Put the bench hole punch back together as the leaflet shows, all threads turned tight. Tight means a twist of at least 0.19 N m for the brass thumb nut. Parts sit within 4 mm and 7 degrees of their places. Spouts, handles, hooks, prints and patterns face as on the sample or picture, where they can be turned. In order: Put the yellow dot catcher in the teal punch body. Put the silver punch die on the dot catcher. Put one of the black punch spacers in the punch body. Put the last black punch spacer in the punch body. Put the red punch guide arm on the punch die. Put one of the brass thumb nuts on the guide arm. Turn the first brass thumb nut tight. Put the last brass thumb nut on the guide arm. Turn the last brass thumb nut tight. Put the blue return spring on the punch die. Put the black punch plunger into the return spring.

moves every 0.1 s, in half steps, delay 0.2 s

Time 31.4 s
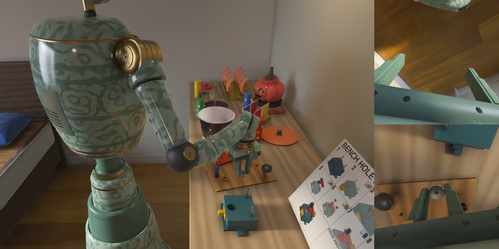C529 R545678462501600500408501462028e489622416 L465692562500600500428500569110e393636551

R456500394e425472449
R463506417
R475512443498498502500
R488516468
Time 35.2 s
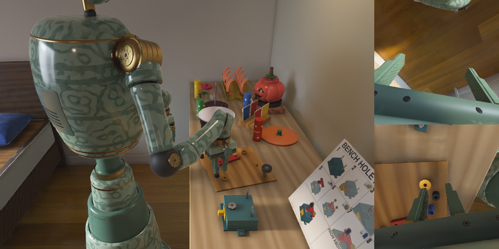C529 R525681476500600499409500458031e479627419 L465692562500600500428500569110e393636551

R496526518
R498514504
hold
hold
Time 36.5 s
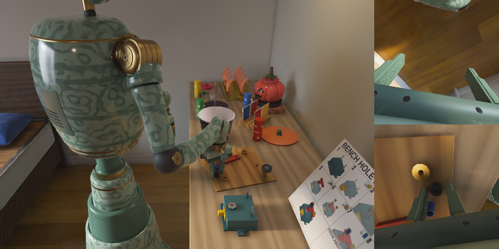C529 R524693484500600499409500458031e479632428 L465692562500600500428500569110e393636551

hold
R498500500500500500485
hold
hold
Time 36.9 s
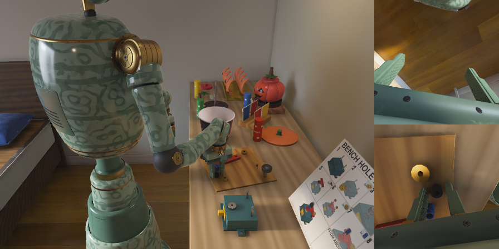C529 R524694484500600500409500458031e479632428 L465692562500600500428500569110e393636551

hold
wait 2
R500488500
R500474498
R502450496e499498494
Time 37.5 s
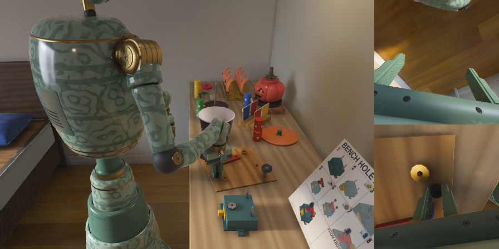C529 R524694484500600500409500458018e479632428 L465692562500600500428500569110e393636551

R505428491e503496490
R512414467e512484469
R522416436e516470448
R533438409e510462433
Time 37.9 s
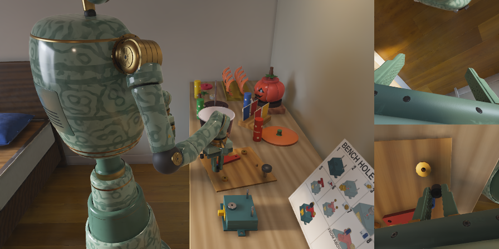C529 R524684484500600500409500458018e480631427 L465692562500600500428500569110e393636551

R539458390e498458429
R542480382e483462438
R542494382e477470453
R542500380498502500500e476476463
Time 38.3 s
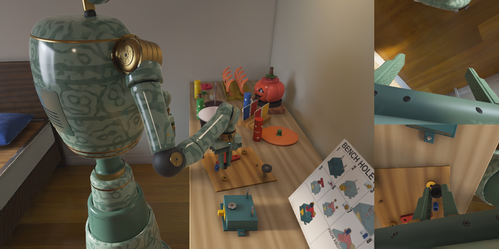C529 R530670466500600500409500458018e481623414 L465692562500600500428500569110e393636551

R542500380e481480470
R542500382e487482476
R539500388e494484481
R531502409e499490488
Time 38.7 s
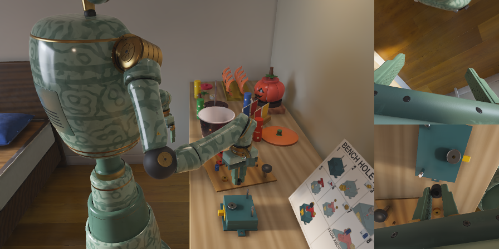C529 R538670444500600500409500459018e476618405 L465692562500600500428500569110e393636551

R522506436
R512510467
R503512488
R500510498
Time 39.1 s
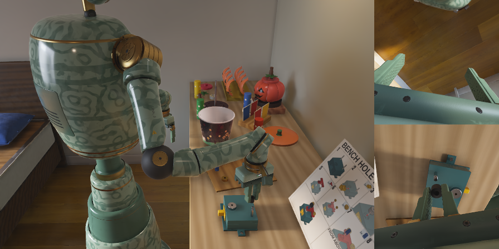C529 R546670421500600500409500459018e476616402 L465692562500600500428500569110e393637551

hold
hold
hold
hold
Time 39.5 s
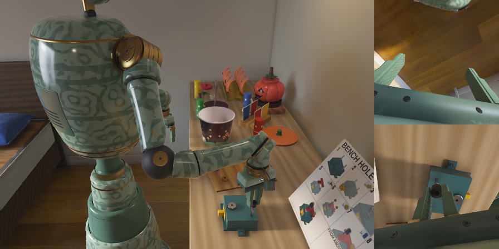C529 R547672420500600499409500459018e476616403 L465692562500600500428500569110e393636551

R498502500
R498506500
R500510500
R500512502
R500516502
R500522500
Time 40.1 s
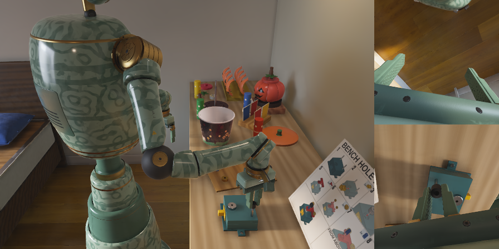C529 R547673420500600499409500459018e476617403 L465692562500600500428500569110e393636551

R500530500
R500534500
R498534500
R498526500
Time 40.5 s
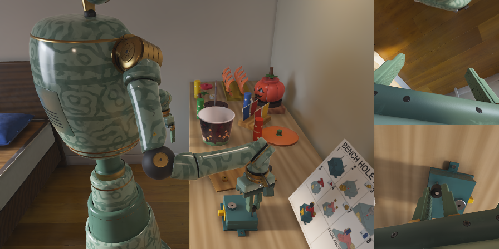C529 R547678420500600499409499459018e476618405 L465692562500600500428500569110e393636551

R500514500
R500506500
Re497506508
hold
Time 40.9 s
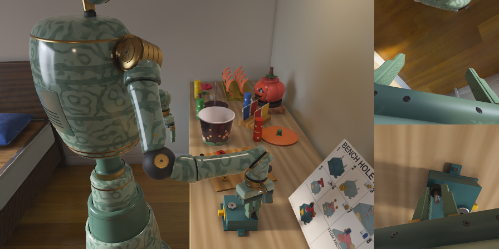C529 R547684420500600499409500459018e476620407 L465692562500600500428500569110e393636551

hold
R500502500502500500510
hold
hold
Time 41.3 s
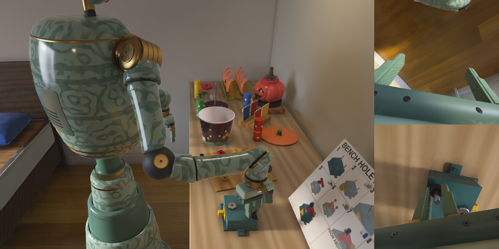C529 R547684420500600499409500459018e476620408 L465692562500600500428500569110e393636551

hold
R498496500
R498486500
R500472500
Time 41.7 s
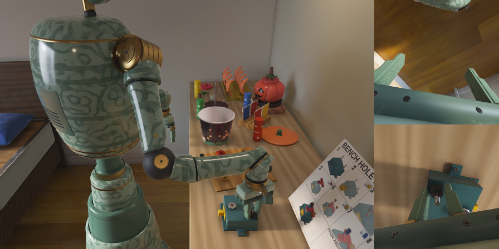C529 R547684420500600500409500459028e476621408 L465692562500600500428500569110e393636551

R500450498
R500436500500500500504
R497448510
R491472523
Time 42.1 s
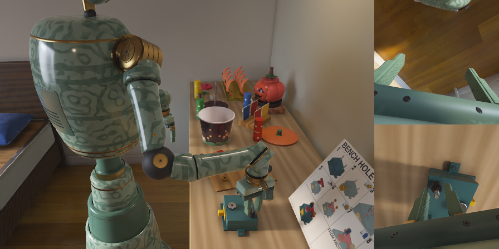C529 R547678420500600500409500459028e476618405 L465692562500600500428500569110e393636551

R480490554e495508507
R468498587e494516515
R459500610e498518520
R456498620500500500500e505520525
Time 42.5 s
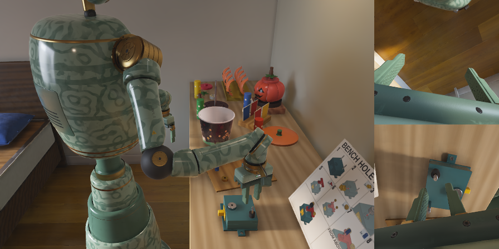C529 R544671426500600500409500459032e475617403 L465692562500600500428500569110e393636551

R455500624e514522532
R455500626500498500500e522526539
R453500623e525528545
R453500625e526530555
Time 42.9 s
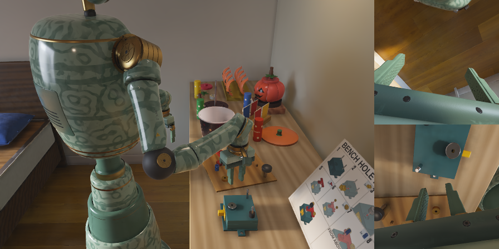C529 R535671450501600499409500459032e476621409 L465692562500600500428500569110e393636551

R453500625e526532568
R455500624502498500500e521534579
R453502625e514536590
R453510623e505534597
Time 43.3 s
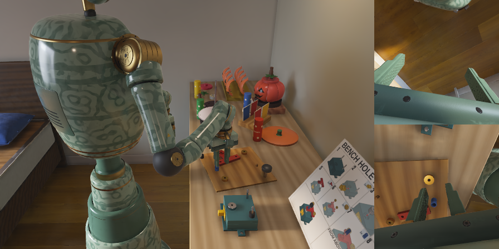C529 R525671476501600499409500458032e482627420 L465692562500600500428500569110e393636551

R453528623e494530600
R456548618502498502500e489522593
R463558594
R471558571
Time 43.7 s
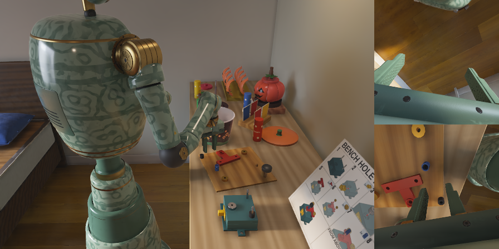C529 R517673500501600499409500458032e483635441 L465692562500600501428500569110e393636551

R483544538
R494526513
R500510500
R500504498
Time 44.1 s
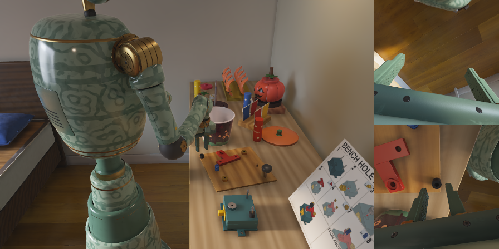C529 R510686519500600499410500457032e482636453 L465692562500600500428500569110e393636551

hold
hold
R500504498
R500512498
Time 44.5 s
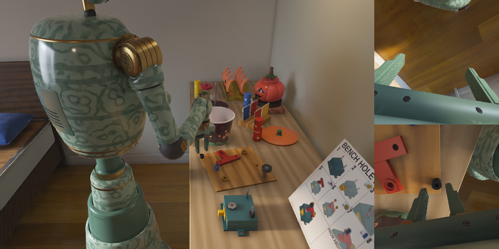C529 R510687519500600500410500457032e482636453 L465692562500600500428500569110e393636551

R500524498
R500530498
R500526498
R500516500
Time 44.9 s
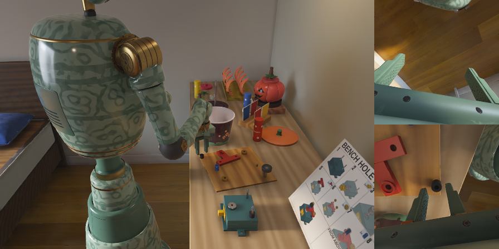C529 R510690519500600500410500457032e483636453 L465692562500600500428500569110e393636551

R498506500
hold
hold
R500500500500500498485
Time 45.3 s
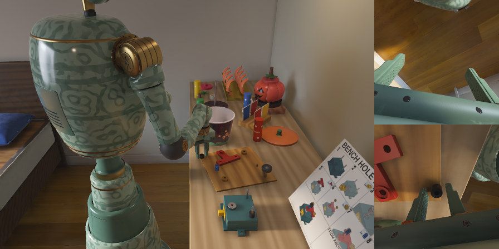C529 R510694519500600500410500457032e483636452 L465692562500600500428500569110e393636551

hold
R500500500500500500500
hold
hold
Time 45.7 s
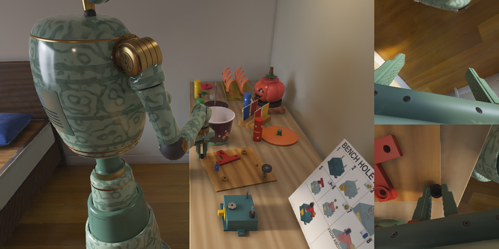C529 R510694519501600500410501457019e483636452 L465692562500600500428500569110e393636551

hold
R500490500
R500476496
R506450487
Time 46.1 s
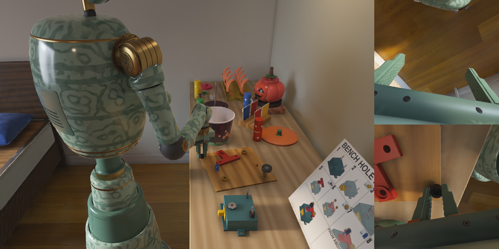C529 R510694519501600500410500457019e483636452 L465692562500600500428500569110e393636551

R513428471
R529416443
R540418416
R548436397e514484429
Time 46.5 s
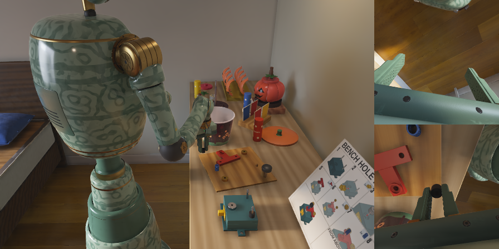C529 R512682514501600500410501457019e483636450 L465692562500600500428500569110e393636551

R554456388e516476419
R554478388e510472417
R553492389e499470421
R554500386498498500500e492470429
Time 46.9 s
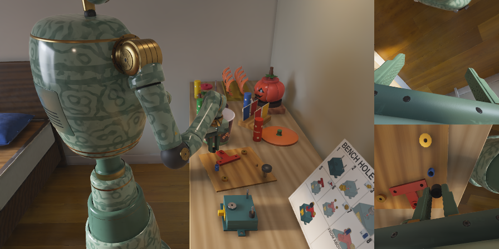C529 R522670493501600500410501457019e485633435 L465692562500600500428500569110e393636551

R552500387e489470436
R552500387e488472444
R551500389e487476454
R551500389e490478463
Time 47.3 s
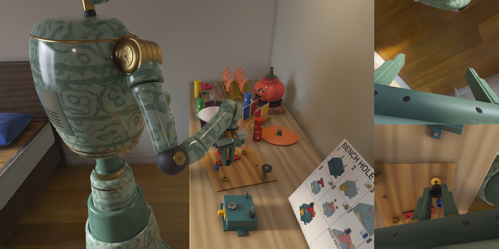C529 R533670469500600500410500456019e484626419 L465692562500600500428500569110e393636551

R546500397e493482471
R538502418e498488482
R527506441e499492492
R514510469498500500500e498498500
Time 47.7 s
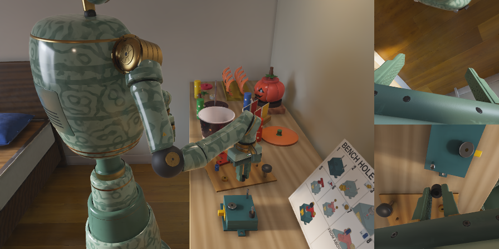C529 R544670446500600500410500456019e481621411 L465692562500600500428500569110e393636551

R503512490
R500510500
hold
hold
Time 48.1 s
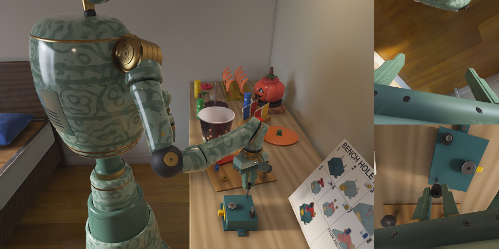C529 R547672441500600499410500456019e481621410 L465692562500600500428500569110e393636551

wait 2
R500502500
R500506500
R498510500
R498512500
